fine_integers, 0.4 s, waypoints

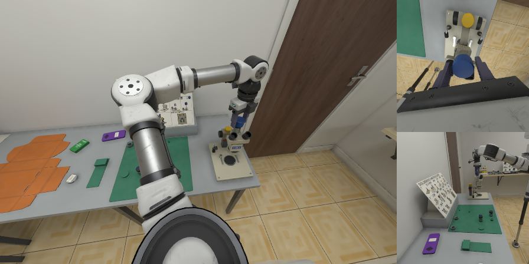R 660 -243 294, 0 0 -100, 40 -91 0, 55. Base. Camera 250 -11 678, 69 -9 -72, -13 -99 0
65975,-24346,29403,30735,6482,-76,5519,0,0,0

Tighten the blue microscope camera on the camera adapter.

65951,-24437,29454,30737,6476,-75,4819,-6,4,2
